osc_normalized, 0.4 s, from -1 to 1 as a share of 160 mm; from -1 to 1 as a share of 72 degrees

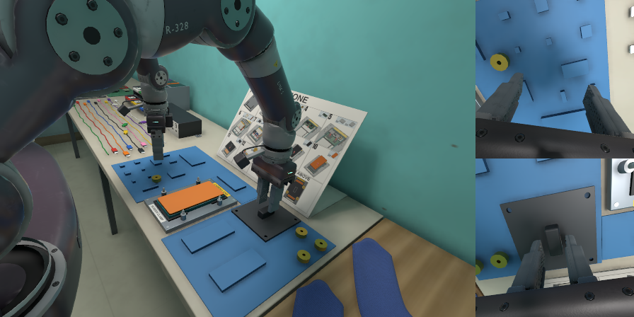R 535 -105 46, 0 0 -100, 1 100 0, 30. L 418 265 63, 0 0 -100, 43 90 0, 82. Base. Camera 137 -439 421, 58 67 -46, 78 -62 8

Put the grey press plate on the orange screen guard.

[-0.001, -0.004, -0.037, 0.000, 0.000, 0.000, 0.36, 0.002, -0.002, 0.000, 0.000, 0.000, 0.000, -0.75, 0.000, 0.000, 0.000]
